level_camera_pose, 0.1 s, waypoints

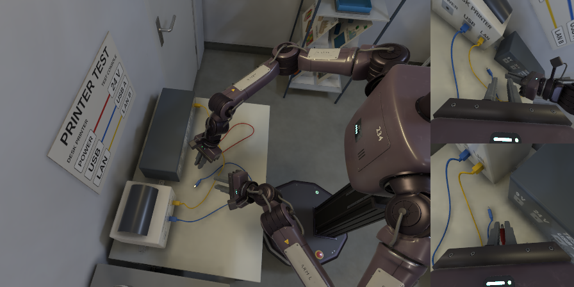R -67 949 413, -35 88 -32, -68 0 73, 10. L 9 864 305, -69 59 42, -9 -65 76, 21. Base. Camera 1027, 0 88 47, 100 0 0
R483737353465588468432500573010 L502716326431559542491435576021 B500500500

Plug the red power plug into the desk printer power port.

R484729351467587463436509577000 L502716326431559543492435576021
